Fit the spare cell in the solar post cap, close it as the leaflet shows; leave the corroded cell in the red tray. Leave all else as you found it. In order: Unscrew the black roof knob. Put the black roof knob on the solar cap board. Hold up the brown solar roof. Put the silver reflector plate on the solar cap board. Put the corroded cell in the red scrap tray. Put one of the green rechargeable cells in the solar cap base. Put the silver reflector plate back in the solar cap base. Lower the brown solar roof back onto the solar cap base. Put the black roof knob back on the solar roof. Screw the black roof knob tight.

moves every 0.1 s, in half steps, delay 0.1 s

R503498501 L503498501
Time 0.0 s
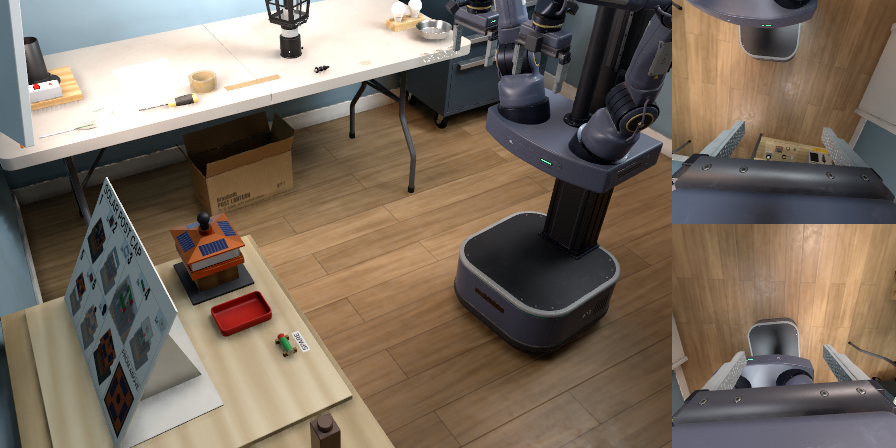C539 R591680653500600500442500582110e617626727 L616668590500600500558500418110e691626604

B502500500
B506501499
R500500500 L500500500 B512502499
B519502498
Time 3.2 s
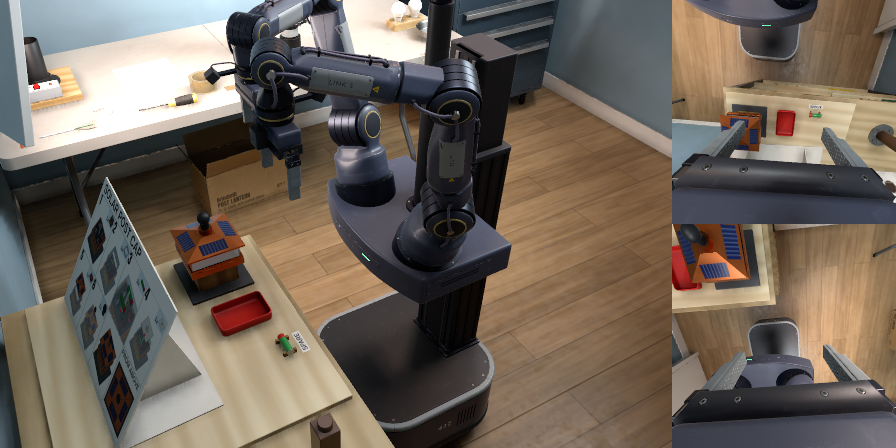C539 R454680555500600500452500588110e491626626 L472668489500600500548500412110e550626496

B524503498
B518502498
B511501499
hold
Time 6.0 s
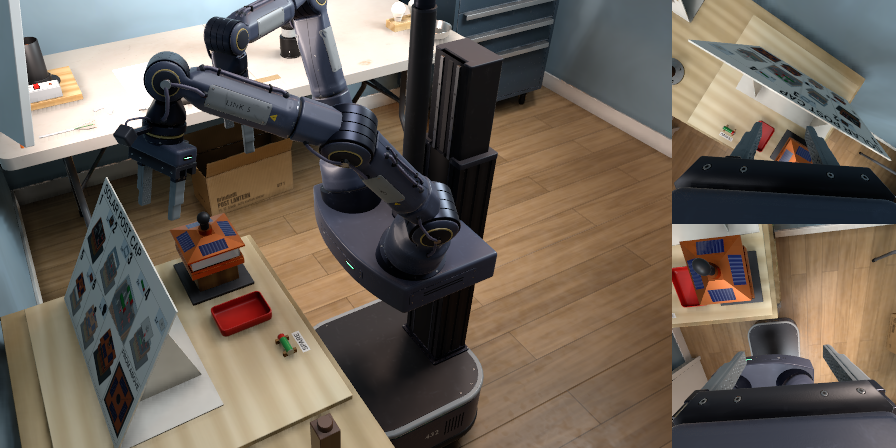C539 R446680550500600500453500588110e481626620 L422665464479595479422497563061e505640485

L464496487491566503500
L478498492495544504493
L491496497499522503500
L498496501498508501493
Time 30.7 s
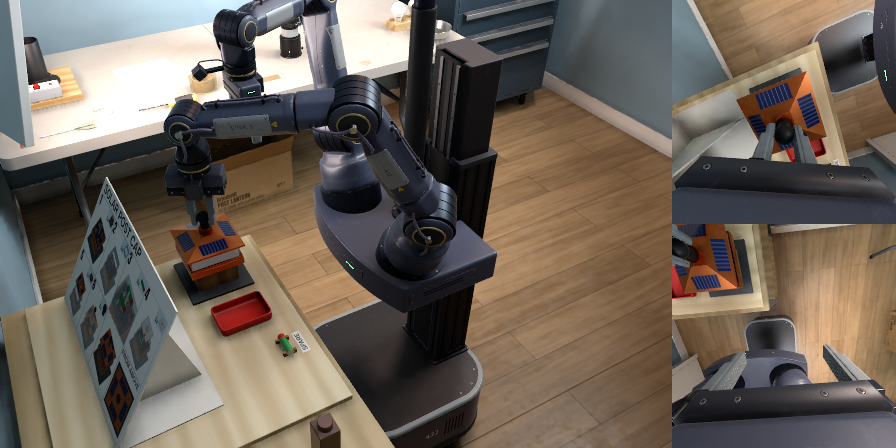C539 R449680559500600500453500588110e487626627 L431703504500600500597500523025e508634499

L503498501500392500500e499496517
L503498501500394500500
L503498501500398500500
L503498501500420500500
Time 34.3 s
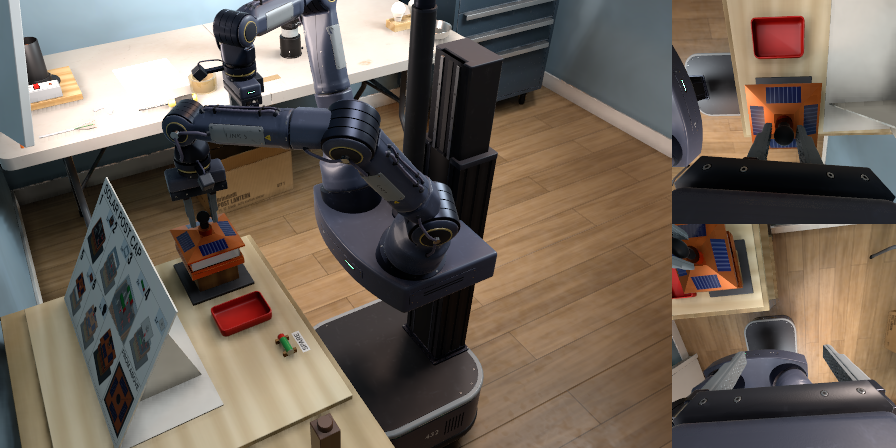C539 R449680559500600500453500588110e487626627 L431703505500600500401501483034e506639485

L502500499501606502500
L502500499501606502500
L502500499500606500500
L503498501500610500500
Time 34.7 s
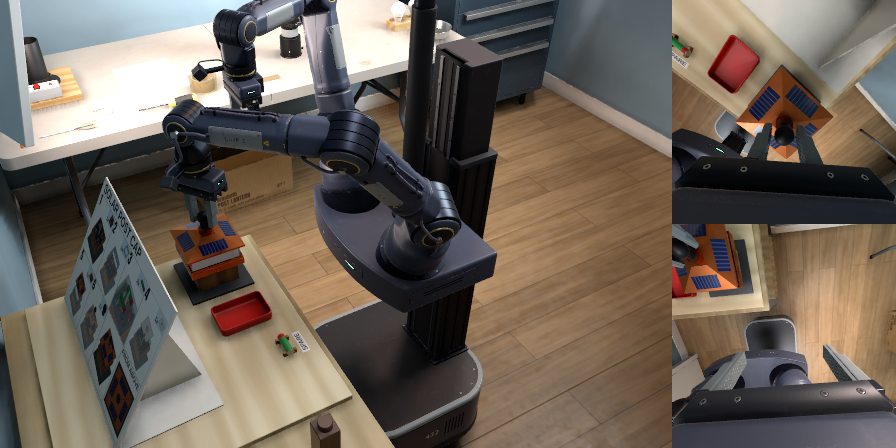C539 R449680559500600500453500588110e487626627 L431703504500600500420500560034e505642480

L503498501500610500500
L502500499500606500500
L502500499500602500500
L502498499501586502500e494516481
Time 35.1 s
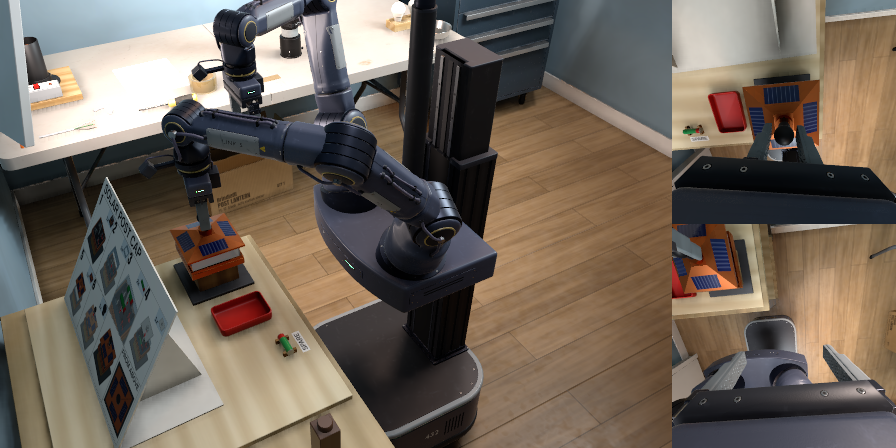C539 R449680559500600500453500588110e487626627 L431703504501600500479500598034e504645478

L503498501501572502500
L503500501500560500493e485528475
L503498501500532500500e483532474
L502498499500512500500
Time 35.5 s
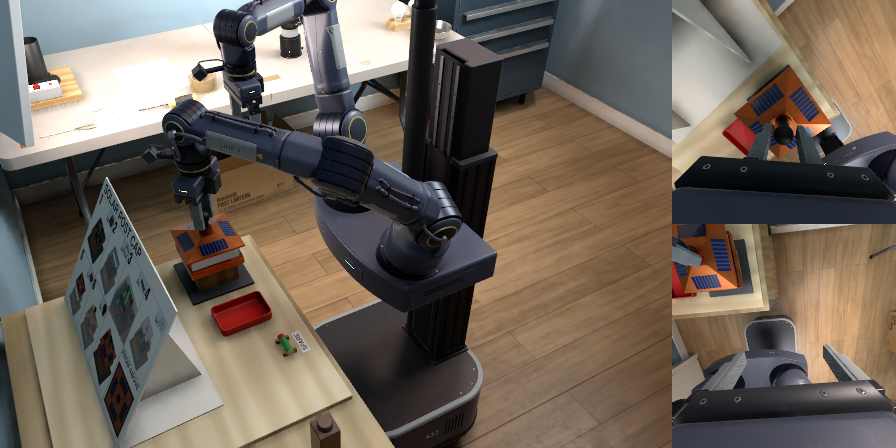C539 R449680559500600500453500588110e487626627 L431703505500600500529500596034e502649473

L502498499
L502498499500500500493
hold
hold
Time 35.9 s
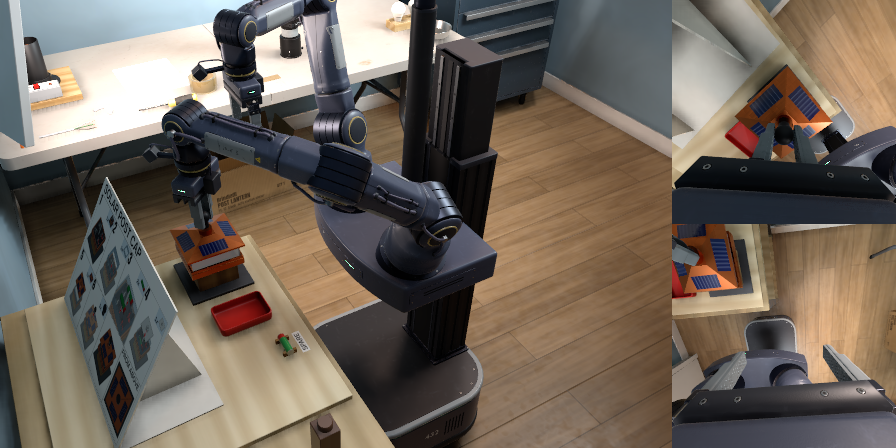C539 R449680559500600500453500588110e487626627 L431703504500600500531500595025e501651471

hold
L502500499500500500493
L502500499500500500504
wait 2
L503500501500454500500
L503500501500408500500
L503500501500392500500e504486513
L502500499500394500500
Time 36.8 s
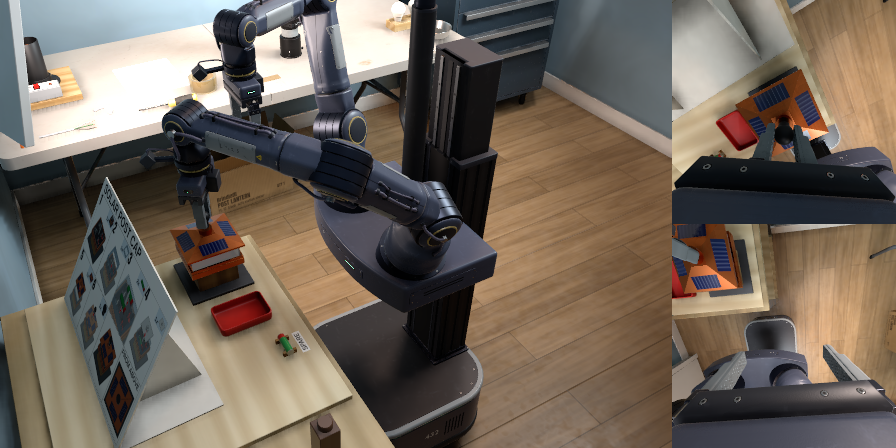C539 R449680559500600500453500588110e487626627 L431703504500600500497500600025e502649473

L502500499500392500500
L502500499500392500500
L502500499500390500500
L502500499500394500500
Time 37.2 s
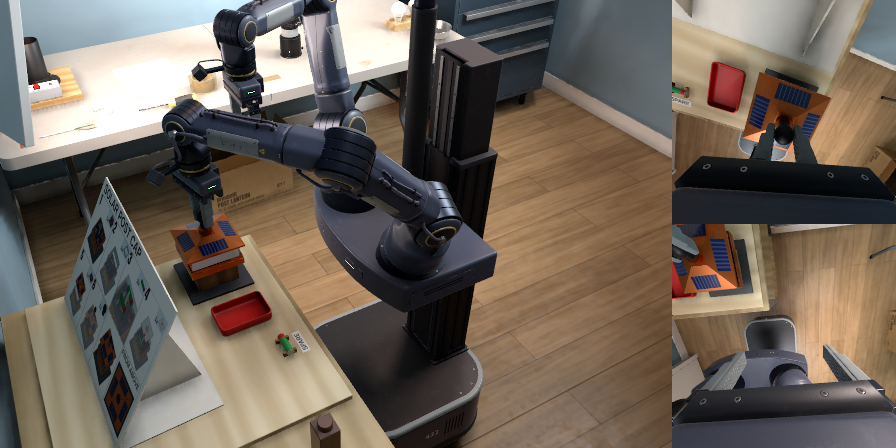C539 R449680559500600500453500588110e487626627 L431703505500600500425500566025e504645476

L502500499500394500500
L502500499500390500500
L502500499500390500500
L504500499500392500500e503492514
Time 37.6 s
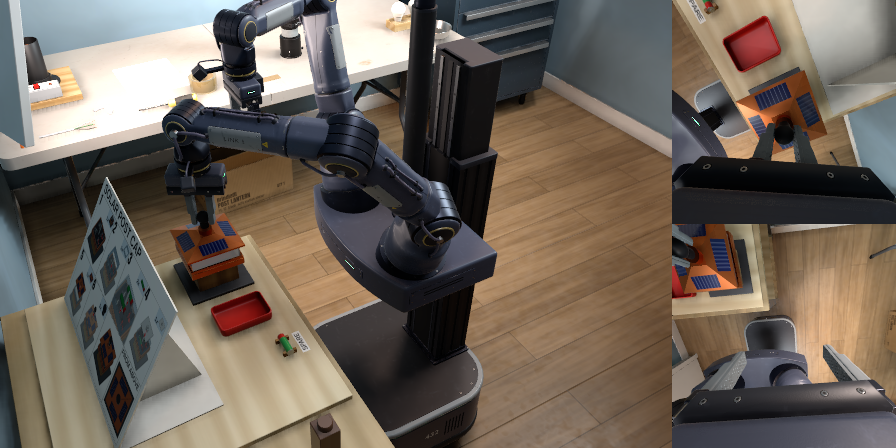C539 R449680559500600500453500588110e487626627 L430703505500600500402500481025e506641482

L504500499499392498500
L504500499499392498500
L504500499500392500500
L504500499500392500500
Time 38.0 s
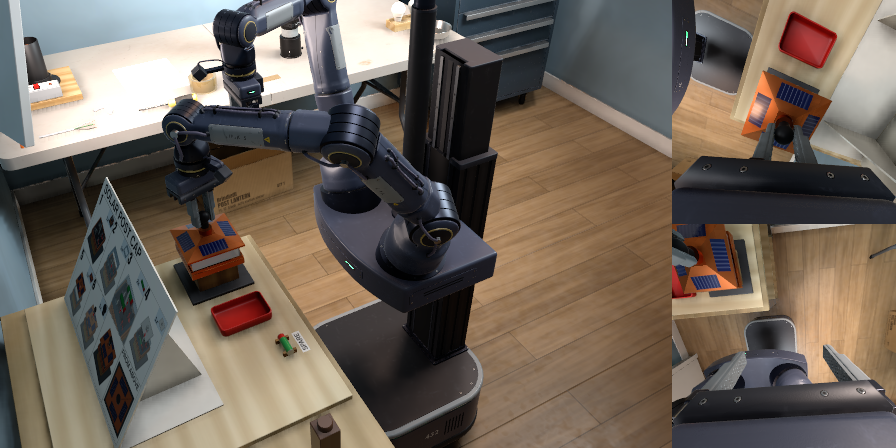C539 R449680559500600500453500588110e487627627 L430703505500600500439500421025e506640485

L504500501499392498500
L504498501500390500500
L504498501500392500500
L504498501500392500500
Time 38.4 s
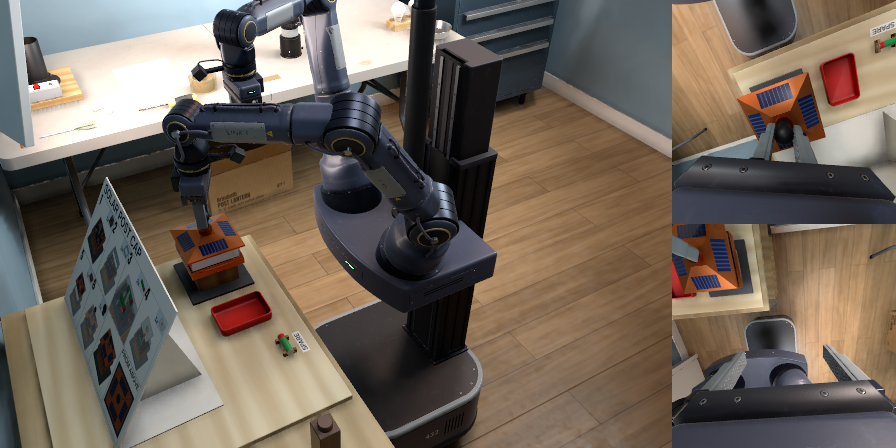C539 R449680559500600500453500588110e487627627 L430703504500600500516500401025e507637489

L504498501500392500500
L504498501500392500500
L504496501500390500500
L504496501500392500500
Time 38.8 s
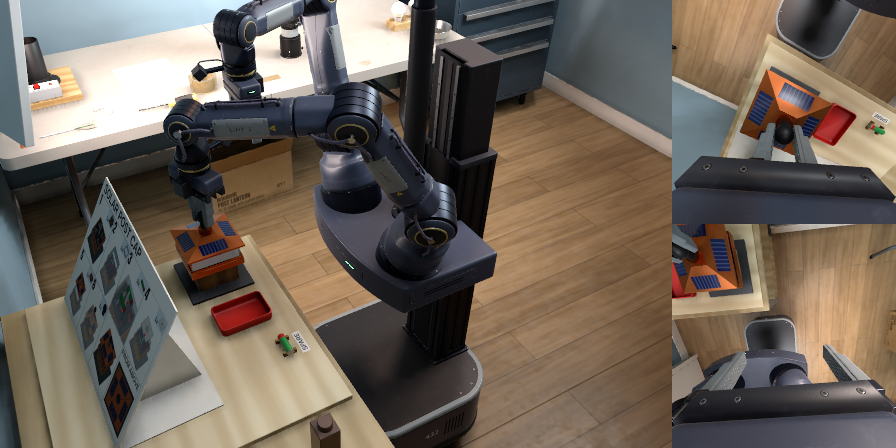C539 R449680559500600500453500588110e487627627 L430703504500600500583500445025e508635494

L503496501500392500500e499496515
L503496501500392500500
L503496501500392500500
L503494501500392500500
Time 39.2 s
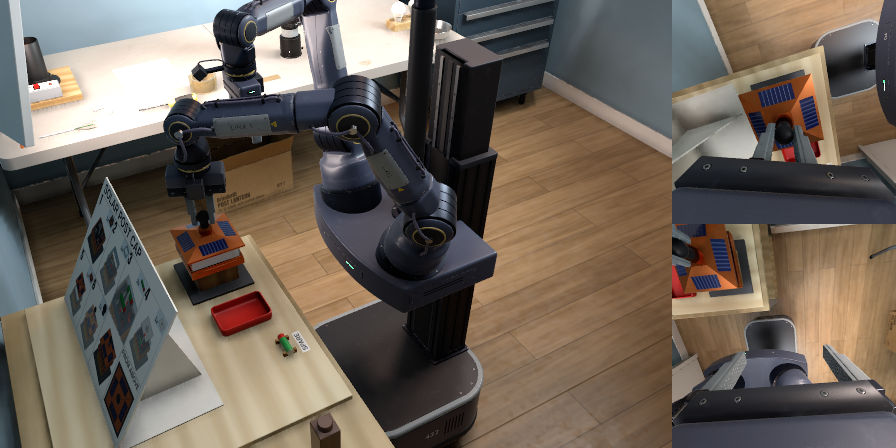C539 R449680559500600500453500588110e487626627 L431703504500600500594500533025e508634500

L503494501500392500500
L503498501500398500500
L502500499500420500500
L502498499500448500500
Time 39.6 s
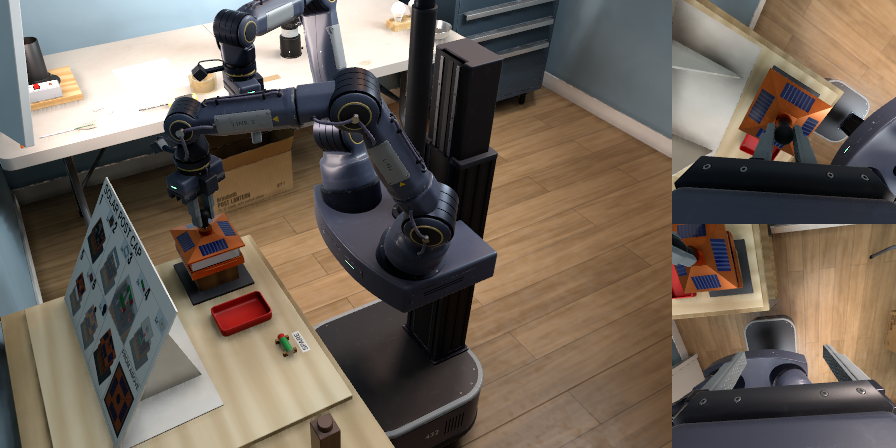C539 R449680559500600500453500588110e487626627 L431702505500600500551500586025e508633504

L503498501501460502500
L502498499501462502500
L502500499500464500500e496498527
L502498499500470500500e494500546
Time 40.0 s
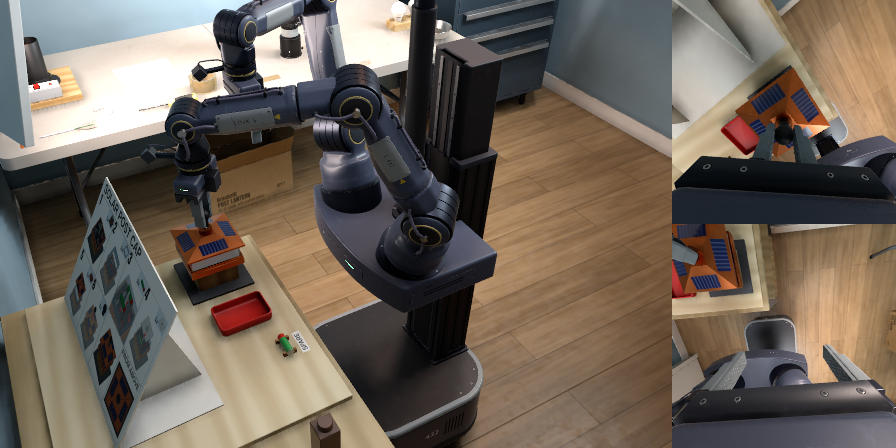C539 R449680559500600500453500588110e487626627 L431702504500600500517500598025e509632506

L503498501498484501500
L503498501
hold
hold
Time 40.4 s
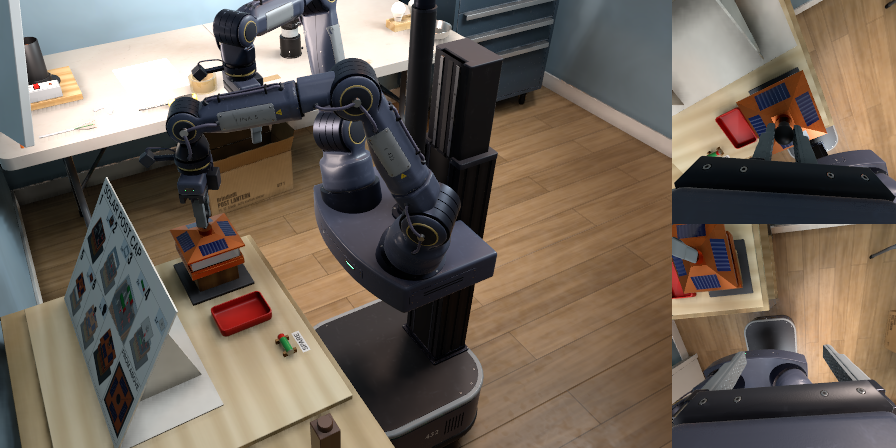C539 R449680559500600500453500588110e487626627 L431702505500600500503500600025e508632512

L502482499e499500509
L505464496e501498515
L511458482500508500500e509494501
L520462459500516500500
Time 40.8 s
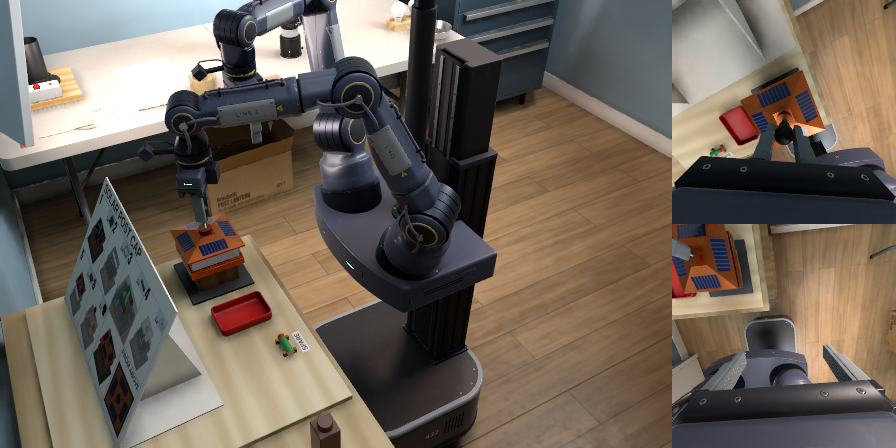C539 R449680559500600500453500588110e487626627 L431697504500600500504500600025e508632514

L531478435500524500500
R503500497500500500493 L540492417500532500500
R499504484 L542500412500536500500
R492508469 L543504414500536500500
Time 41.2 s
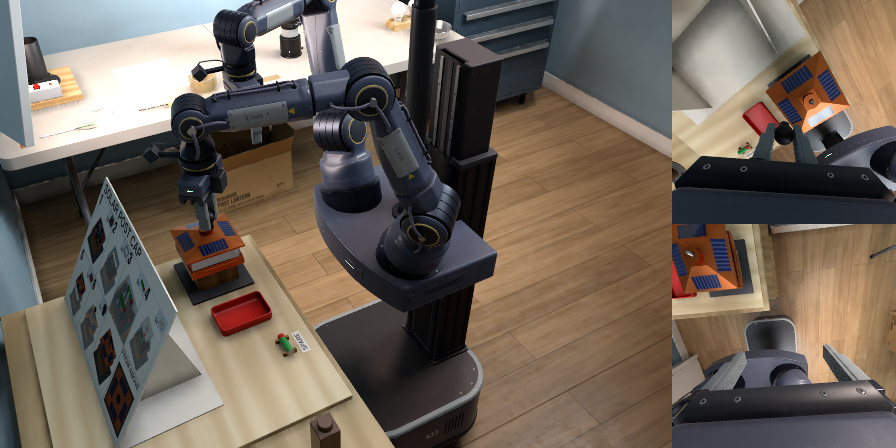C539 R449680559500600500453500588110e487626627 L438693489500600500524500597025e513630507

R484516446 L538514420499534498500
R478524429500500500493 L535524427499534498500
R474528416500500500493 L532538437500534500500
R472528410498500501493 L528550444500536500500
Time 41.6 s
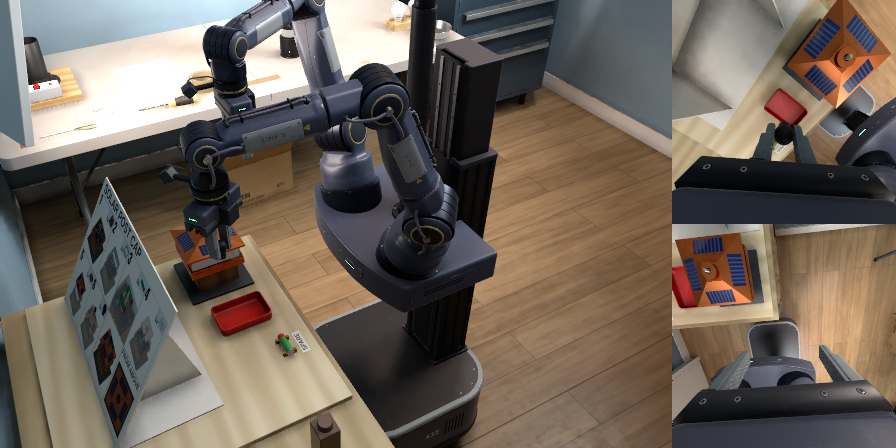C539 R444685546501600501453500588096e480626618 L445698472500600500549500587025e518629499

R472530410499500503493 L523562454500536500500
R473530412499500503493 L519572462500534500500
R473528412498500501493 L517580469498534501500
R471528413498500501493 L516586472499534503500
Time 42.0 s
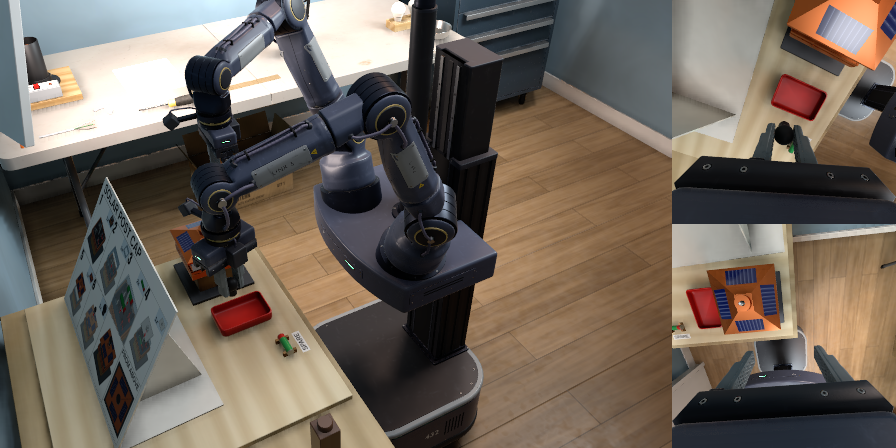C539 R438691526500600500453500588082e469628600 L450713462501600500571499571025e518630493

R474528416498500501493 L515586474501532502500
R477524425500500500493 L511578477500530500500
R482518445500500500493 L509562484500524500500
R489512466498500501493 L508540491500516500500
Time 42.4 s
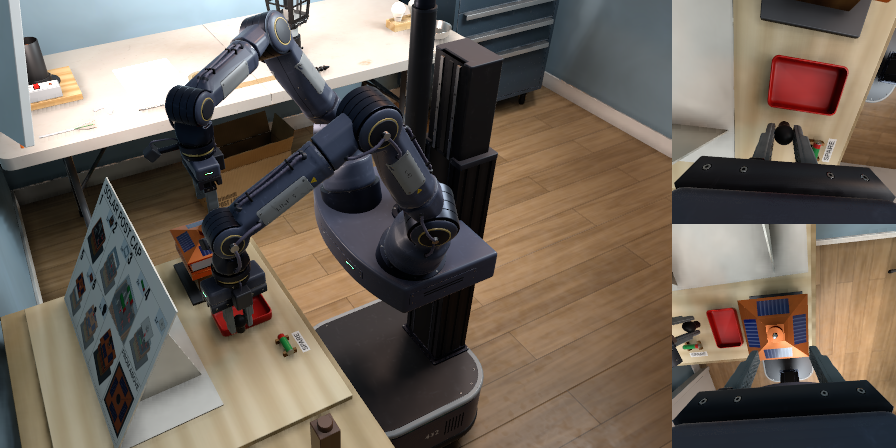C539 R432697508501600501453500588068e462634582 L452731456500600500585500552025e514634487

R497504484499500503493 L505518496
R501500496499500503493
R501498502498500501493
R501498504500500500493
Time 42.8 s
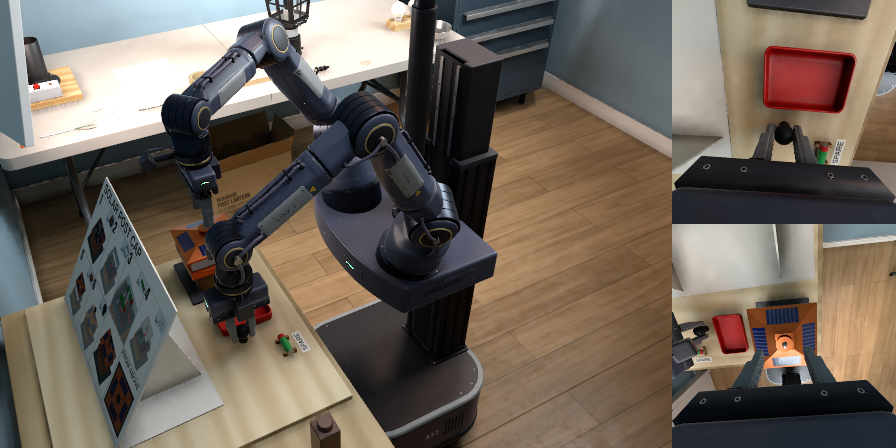C539 R431699504500600500453500588054e461637577 L453735455500600500588500548025e513635486

R501498502500500500493
R503498501500500500493
R501498502500500500495
L501498502
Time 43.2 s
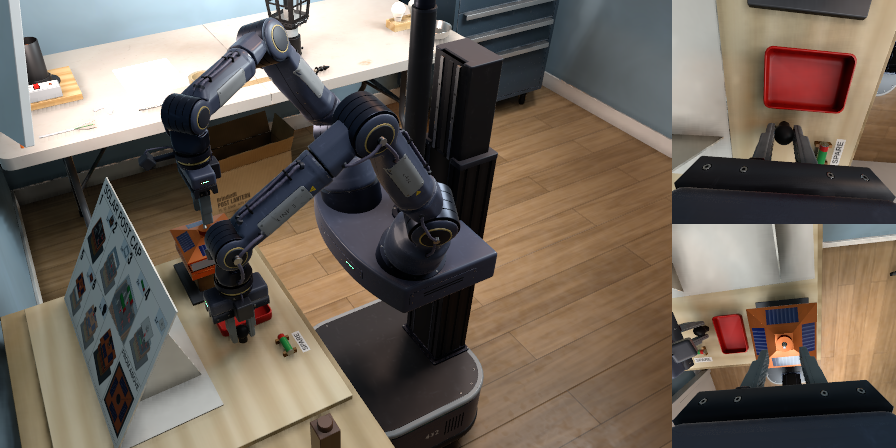C539 R431699504500600500453500588042e461637577 L453735455500600500588500548025e513635486

hold
hold
R501518502 L501506502
R499536503 L501512504
R499542503 L501512504
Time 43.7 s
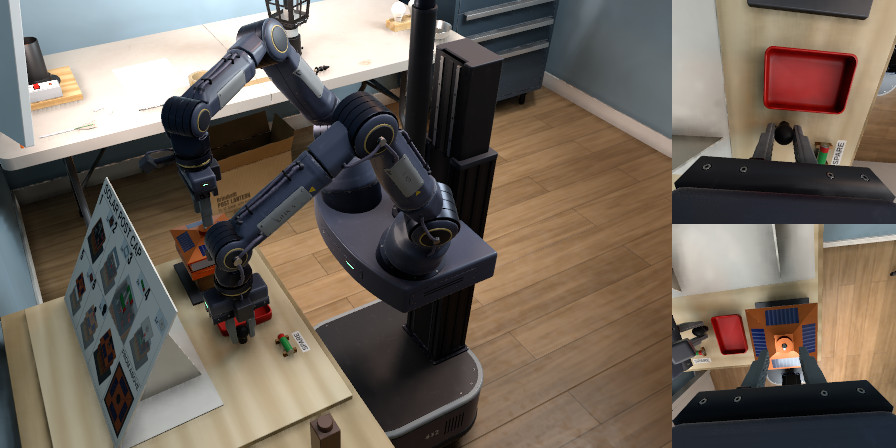C539 R431703504500600500453500588042e460637577 L453736455500600500588500548025e512636485

R501536502 L501508502500500500515
R501526502
R501514502500500500493 L501500502
R501506502
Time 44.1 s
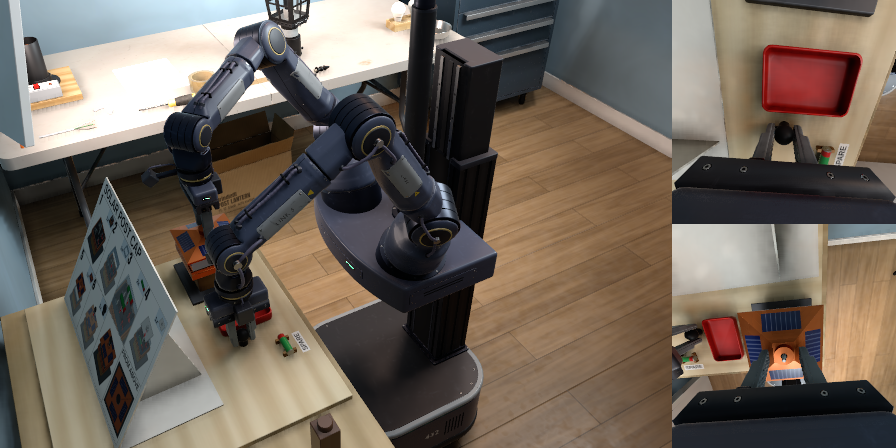C539 R431708504500600500453500588042e459638577 L453738455500600500588499548025e511636485

hold
hold
hold
R503498501500500500493
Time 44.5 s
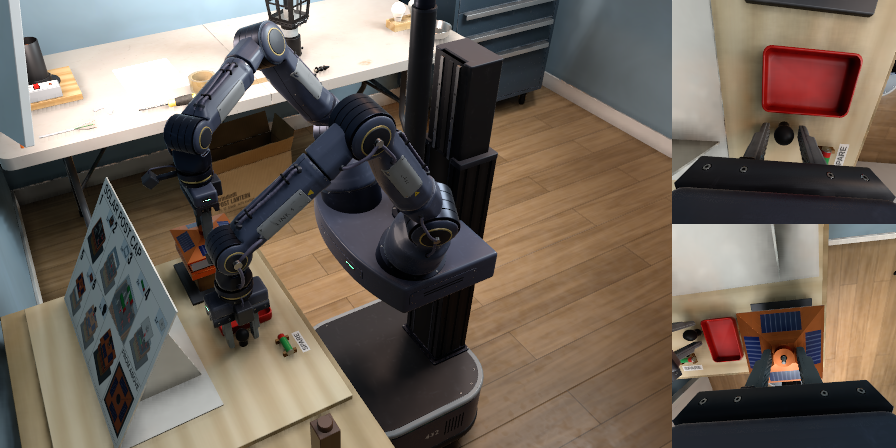C539 R431709504500600500453500588035e459638577 L453738455500600500588500548040e511636485

hold
R501500502498500501493
hold
hold
